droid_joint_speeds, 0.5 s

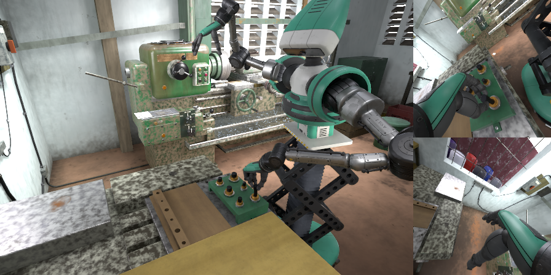R joints 108 47 -49 103 77 -115 47, 456 -202 586, 0 0 -100, 100 0 0, 96, tips 15 -12 123, 21 106 124, 4 106 125, -13 107 122, -28 104 102. L joints -27 74 4 134 80 -45 -34, 307 208 117, 0 -1 -100, -41 91 -1, 11, tips 15 -33 124, 24 -60 125, 6 -59 125, -10 -42 56, -22 -42 51. Torso joints 256. Base. Camera 581 959 683, -9 -90 -42, -99 10 -1

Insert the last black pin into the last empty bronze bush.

[0.00, 0.00, 0.00, 0.00, 0.00, 0.00, 0.00, 0.00, 0.000, 0.000, 0.000, 0.000, 0.000, 0.000, 0.000, 0.000, 0.000, 0.000, 0.000, 0.000, 0.000, 0.000, 0.000, 0.16, -0.06, -0.25, -0.10, -0.07, 0.04, -0.06, 1.00, 0.000, 0.000, 0.000, 0.000, 0.000, 0.000, 0.000, 0.000, 0.000, 0.000, 0.000, 0.000, 0.000, 0.000, 0.000, 0.000, 0.000, 0.000, 0.000]
